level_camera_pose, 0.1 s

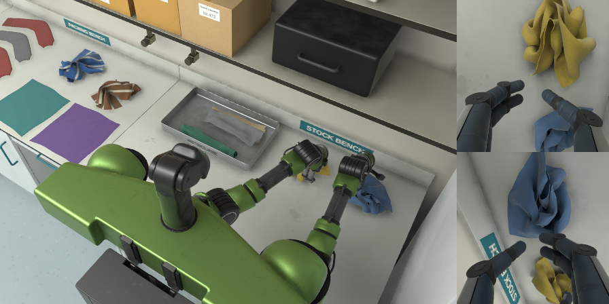R 465 1315 972, 18 94 29, -62 34 -71, 19, tips 0 -18 146, 12 17 147, -12 17 146. L 307 1349 1008, 7 99 12, 67 -14 73, 26, tips 0 22 145, 12 -21 147, -12 -21 146. Base. Camera 1437, -1 77 64, 100 1 0
R616829493518594529438534429019t500500500i500500500m500500500 L577837502507599512567486573026t500500500i500500500m500500500 B500500500

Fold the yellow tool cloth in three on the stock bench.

L577838503507599511568487572032t500505500i500495500m500495500
